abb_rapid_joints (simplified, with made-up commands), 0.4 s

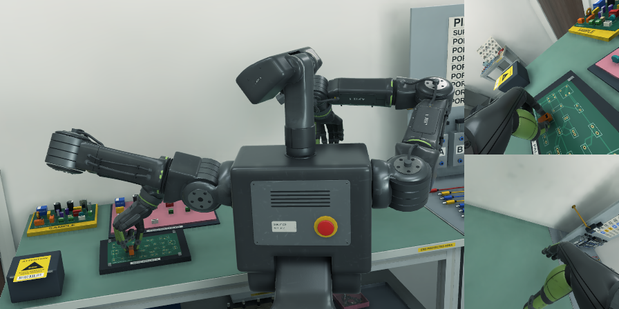R joints 113 22 -88 107 -103 99 -83, 459 -38 1053, 0 0 -100, 97 -26 0, 96, tips 15 -12 123, 21 106 124, 4 106 125, -13 107 122, -28 104 102. L joints 16 108 -40 137 68 -96 154, 217 482 858, -1 1 -100, 36 -93 -1, 1, tips 15 -35 125, 16 -59 126, 6 -44 69, -10 -42 61, -21 -41 55. Torso joints 348. Base. Camera -1153 -55 1559, 94 16 -30, 15 -99 -7
T_ROB_R: MoveAbsJ [113.1,21.7,-88.4,107.4,-103.3,99.4,-82.6], v10, fine, tool0;
T_ROB_R: g_MoveTo 96.0;
T_ROB_R: Set_thumb [14.9,-12.0,123.1];
T_ROB_R: Set_index [21.1,105.6,124.2];
T_ROB_R: Set_middle [3.9,106.3,125.3];
T_ROB_R: Set_ring [-12.5,106.7,121.6];
T_ROB_R: Set_little [-28.2,104.4,102.2];
T_ROB_L: MoveAbsJ [16.3,108.1,-40.2,137.3,68.0,-95.5,154.2], v10, fine, tool0;
T_ROB_L: g_MoveTo 1.3;
T_ROB_L: Set_thumb [15.1,-34.9,124.6];
T_ROB_L: Set_index [15.9,-58.9,125.8];
T_ROB_L: Set_middle [6.3,-43.7,68.9];
T_ROB_L: Set_ring [-9.8,-41.6,60.5];
T_ROB_L: Set_little [-21.4,-40.5,55.3];
Set_torso [348.3];
Set_base [0.0,0.0,0.0];

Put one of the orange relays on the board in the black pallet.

T_ROB_L: MoveAbsJ [15.9,107.6,-40.5,137.2,67.3,-95.5,154.6], v20, fine, tool0;
T_ROB_L: g_MoveTo 0.0;
T_ROB_L: Set_thumb [15.8,-39.7,123.3];
T_ROB_L: Set_index [16.5,-54.3,124.5];
T_ROB_L: Set_middle [6.2,-43.4,69.1];
T_ROB_L: Set_ring [-9.8,-41.7,60.2];
T_ROB_L: Set_little [-21.1,-40.6,55.4];
Set_base [-0.1,0.1,0.0];
